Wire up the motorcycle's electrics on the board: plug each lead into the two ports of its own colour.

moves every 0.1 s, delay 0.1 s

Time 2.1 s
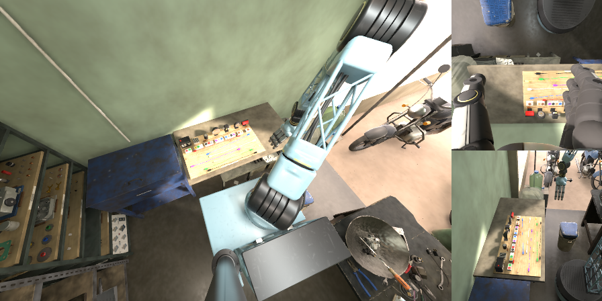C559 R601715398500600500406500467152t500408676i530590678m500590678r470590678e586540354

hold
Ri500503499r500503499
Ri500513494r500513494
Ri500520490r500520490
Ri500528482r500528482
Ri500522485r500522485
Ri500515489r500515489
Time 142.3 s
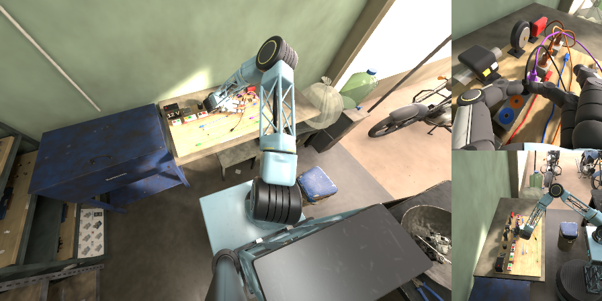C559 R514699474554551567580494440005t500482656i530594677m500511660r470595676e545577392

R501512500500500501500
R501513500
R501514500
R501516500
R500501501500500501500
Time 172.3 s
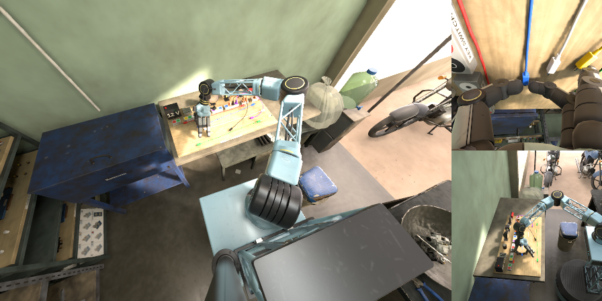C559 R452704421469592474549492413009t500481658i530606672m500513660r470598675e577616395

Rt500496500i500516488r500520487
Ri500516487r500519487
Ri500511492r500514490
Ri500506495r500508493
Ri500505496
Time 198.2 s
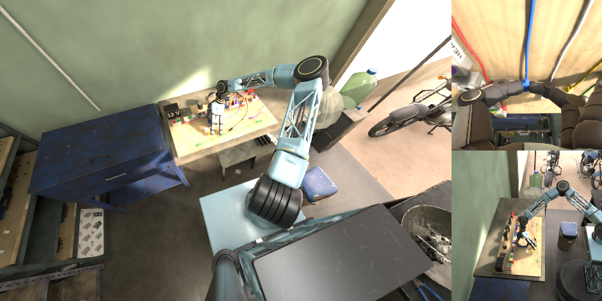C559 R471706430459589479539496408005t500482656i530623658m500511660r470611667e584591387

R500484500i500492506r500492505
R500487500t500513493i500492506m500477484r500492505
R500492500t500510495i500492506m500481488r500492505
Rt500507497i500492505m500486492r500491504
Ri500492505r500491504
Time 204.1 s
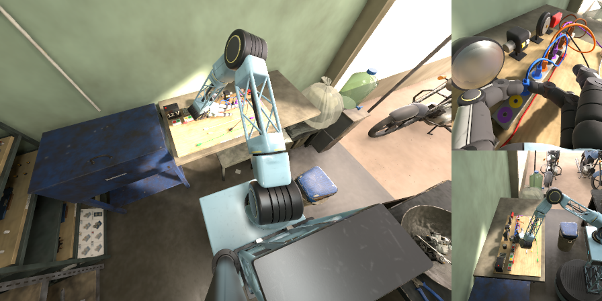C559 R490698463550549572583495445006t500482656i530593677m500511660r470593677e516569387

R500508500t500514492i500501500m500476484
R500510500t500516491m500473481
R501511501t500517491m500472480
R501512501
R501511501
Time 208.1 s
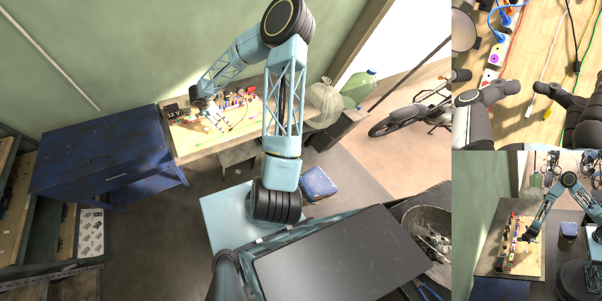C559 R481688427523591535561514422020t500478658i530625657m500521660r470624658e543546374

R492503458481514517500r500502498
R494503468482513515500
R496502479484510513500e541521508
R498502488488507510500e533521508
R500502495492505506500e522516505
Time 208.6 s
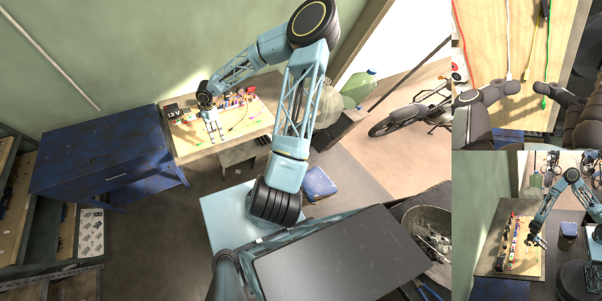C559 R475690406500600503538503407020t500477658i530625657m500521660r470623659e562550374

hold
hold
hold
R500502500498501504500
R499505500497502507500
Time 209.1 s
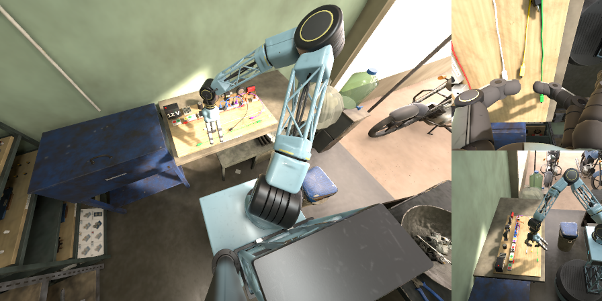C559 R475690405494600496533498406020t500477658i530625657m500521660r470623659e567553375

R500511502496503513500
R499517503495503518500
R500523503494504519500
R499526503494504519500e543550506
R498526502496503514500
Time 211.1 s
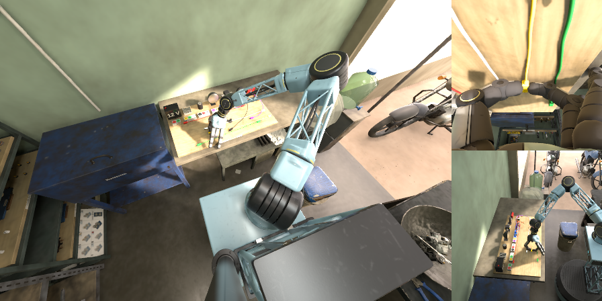C559 R473708407456589487526499403007t500482655i530614666m500511656r470612667e594584380

R501496497t500518492i500492505m500477485
R500488499t500518491i500492505m500475484
R500482500t500516492i500492505m500477485r500495502
R500484500t500513493i500492505m500481488r500494503
R500488500t500509495i500491504m500486492r500492504
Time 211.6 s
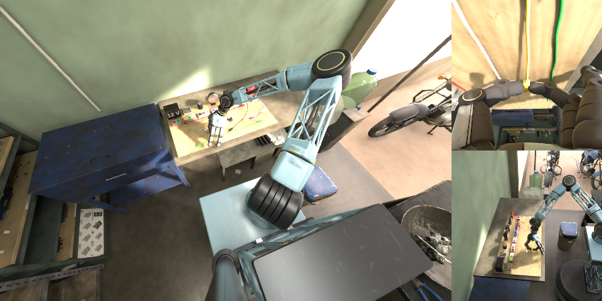C559 R473703406456589486526498403005t500484656i530604672m500513658r470604672e595581378

Rt500507497i500494503m500489494r500492504
Ri500497501r500495502
R499500500i500498501
hold
hold
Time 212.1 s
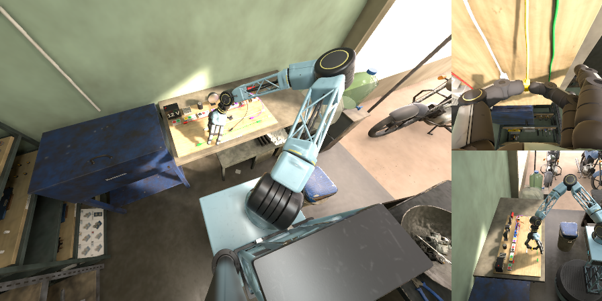C559 R473700406456589486526498403006t500484657i530595676m500513659r470594677e595580377

hold
hold
R500493500501500497500
R500484500502500493500
R498470499504500486500t500509495i500500499m500487493e475463495
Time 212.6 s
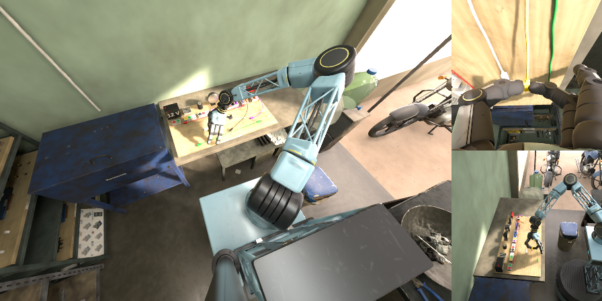C559 R473698406459590487526498403006t500484657i530594677m500513659r470594676e594578377

R498459499505501481500t500508496m500489494e474466495
R498453500506501479500t500510495i500501499m500486492e469464494
R498452500506501479500t500511494m500483490e459456491
R498449499506500478500t500514492m500479487e450450486
R498444499506500476500t500515490m500476484
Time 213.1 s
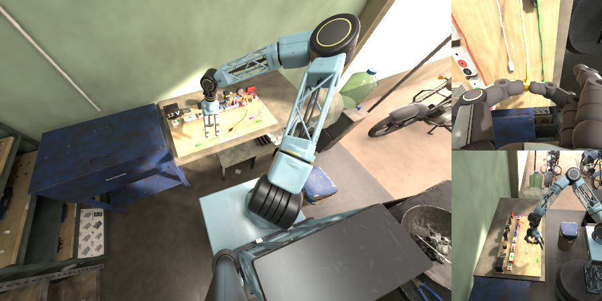C559 R473676406492600497524499403006t500484657i530594676m500513659r470594676e579557373

R498439499506501476500t500517489m500474482
R498437498505501477500
R499438497505501478500t500518489m500473482e454468479
R499439496505501479500e458474480
R499439496505500480500e461478480
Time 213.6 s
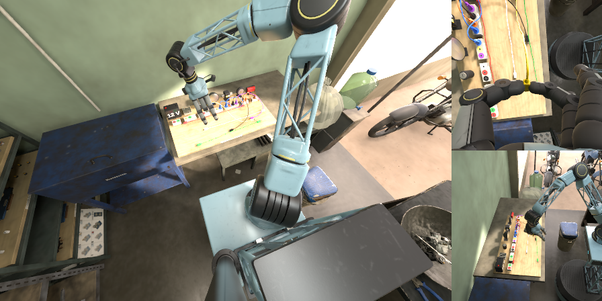C559 R474643405532594507523499403005t500485657i530595676m500513659r470594676e553534362

R499440496505500480500e464482482
R500445497505501481500e467487486
R502453499504501482500e469490487
R503465503503500484500e470490486
R505480508503500487500e473492488
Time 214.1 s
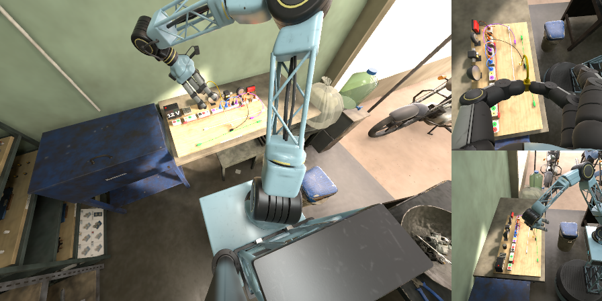C559 R475613404561578513522499402005t500485657i530595676m500513659r470594676e535524352

R507498513503501491500e477497493
R509518518502500494500e484505505
R510533522501500496500t500516490i500499500
R511543524501500497500m500473482
R512549526501499497500r500499500
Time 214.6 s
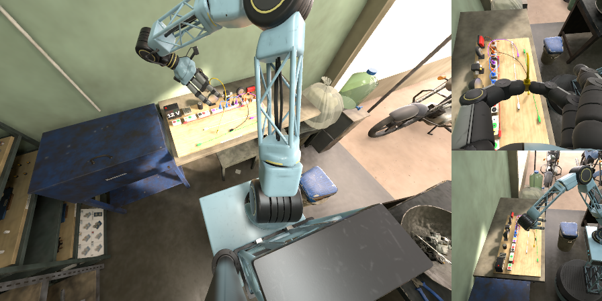C559 R479620413571569515521499402005t500485657i530594676m500513659r470594676e525525353

R512552527501499497500
R512554528501499497500t500517489m500472481e495532532
R512554529501498497500i500501500r500501500e495534531
R513553530502497496500e494534529
R513552530502497495500e492535528
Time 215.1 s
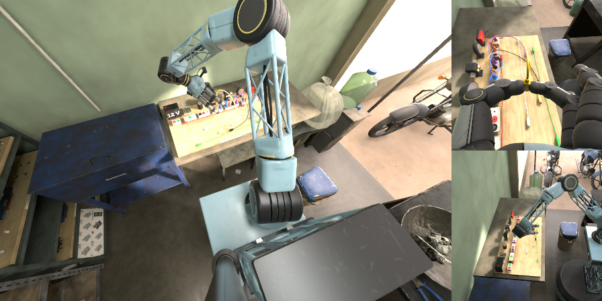C559 R486648428575564517523499403005t500485657i530594676m500513659r470594676e522541369

R513550529502497495500e492535525
R511544529502496495500e492533521
R508529528502494496500
R501508527501491498500
R495491525501486499500
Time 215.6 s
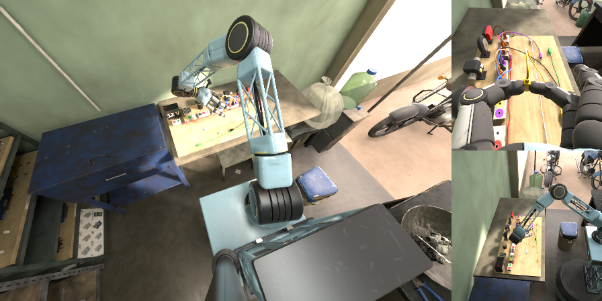C559 R492670444579556524530499405005t500485657i530595676m500513659r470594677e517560382

R489479523501479499500
R486483522500475499500
R487498520500473498500
R489520517500474497500
R491540512501478497500e503515510
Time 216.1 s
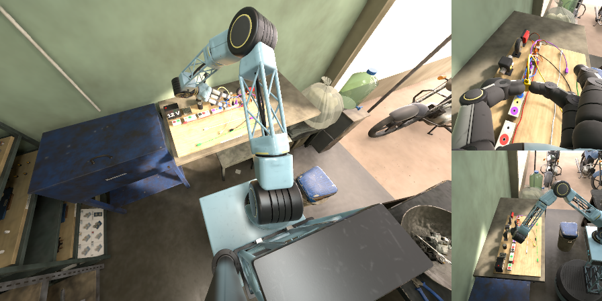C559 R486666457565554554565497424005t500485657i530595676m500513659r470594677e518554379

R494550508501482498500
R497551504501487499500
R499541501501491499500
R499528499500494499500
R500516500500497500500
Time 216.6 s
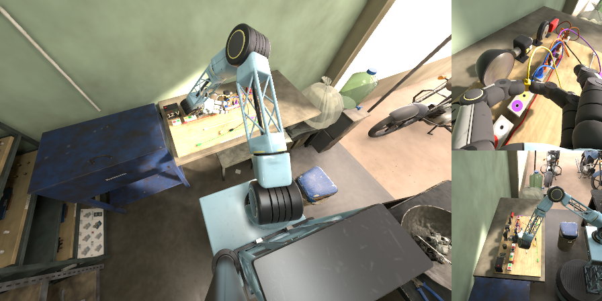C559 R484690461552550569582494443005t500485657i530595676m500513659r470594677e517565385

Rt500516490m500473483
Rt500513492i500497501m500478486r500497501
Rt500510494i500494503m500483490r500495502
Rt500508496i500496502m500487493
R500500500i500499500r500499500
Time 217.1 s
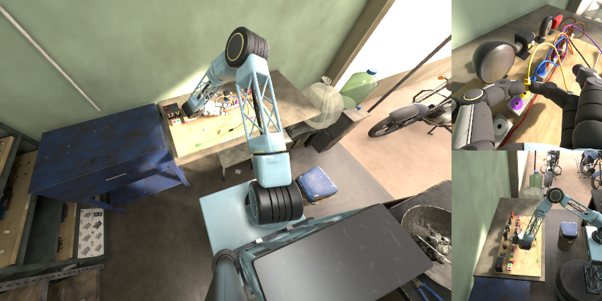C559 R483693461550550570583494444005t500485657i530591678m500513659r470591678e516568387

Ri500502499r500502499
hold
Ri500503499r500503499
R500501500
R500502500
R500504500
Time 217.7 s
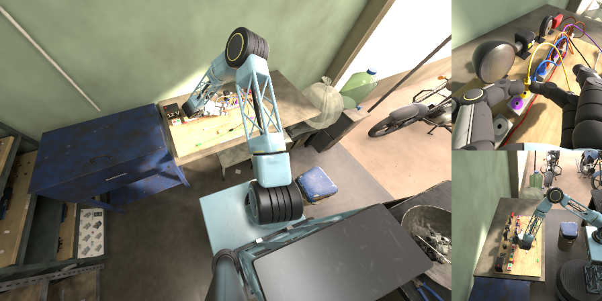C559 R483693461550551570583494444006t500484658i530593677m500513659r470593677e516568387

R500504500
R500505500
R500505500
R500505499
R500504499
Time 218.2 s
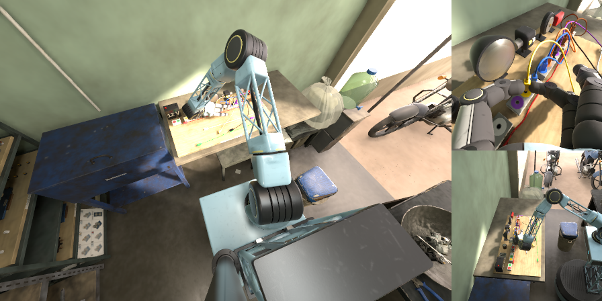C559 R483696461550550570583494444006t500484658i530593677m500513659r470594677e516570387

R500504500
R501503501
R501503500
R501503500t500509495i500501500m500485492r500501499
R500500500t500511493m500482489
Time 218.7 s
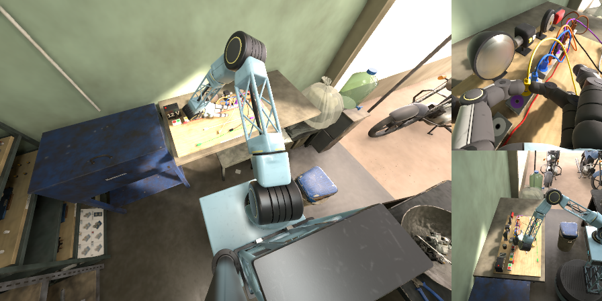C559 R483697461550550570583494444006t500484657i530593677m500513659r470594677e515571388

Rt500513493m500480488
hold
Rm500479488
Rt500513492
hold
R501500500t500512493i500498500m500481489r500498501
R501502501t500508495i500497501m500486492r500497502
R501504501i500499500r500498501
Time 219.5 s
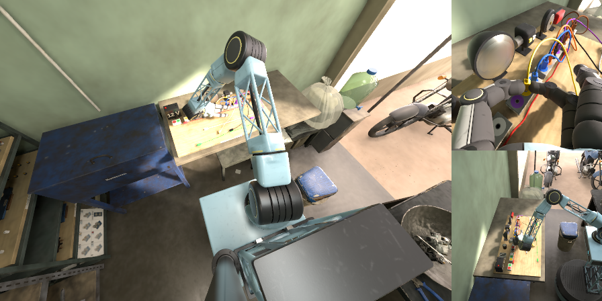C559 R483697461550551570583494444005t500485657i530594677m500513659r470594676e515571388

Rt500510495i500501500m500484491r500501500
Rt500512493i500502499m500481489
Rt500514492m500478487
Rt500516490m500476484
Rt500518489m500472481
R501504500
R501506500
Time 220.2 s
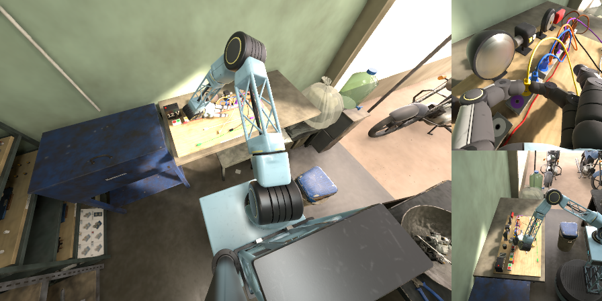C559 R483697461550551570583494444005t500485657i530594676m500513659r470594677e515571388

R501508500
R501509500
R501510500
R501512500
R501512501
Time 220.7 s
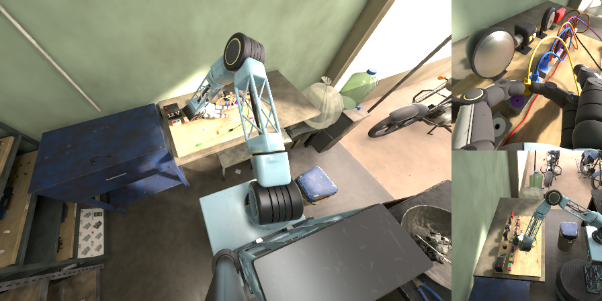C559 R483699461550550570583495444005t500485657i530594676m500513659r470594677e515572389

R501512501
R501514501
R501515501
R500501501500500500500
R501501501
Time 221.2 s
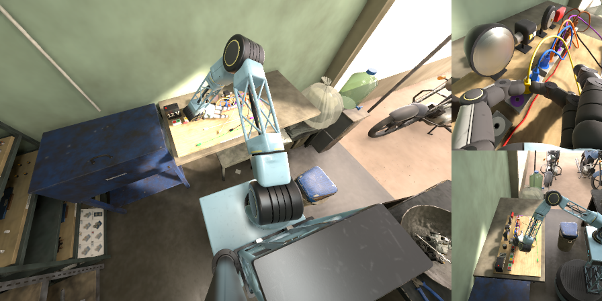C559 R483700462551550570583495444006t500485657i530594676m500514659r470595676e514574390

hold
hold
hold
hold
R501501501499499500500
R501500501t500514492m500478486
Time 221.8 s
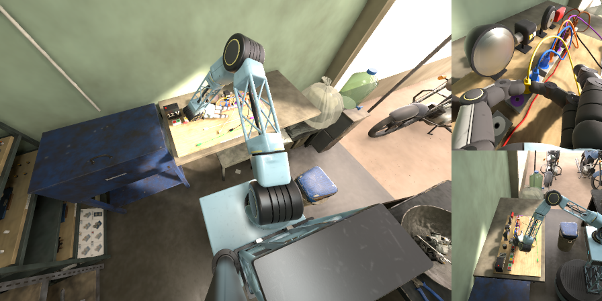C559 R483699461551550570583495444005t500485657i530594676m500513659r470594677e514573389

Rt500505497m500492496
Rt500499500m500499500
Rm500501500
Rt500499500
Rt500499500
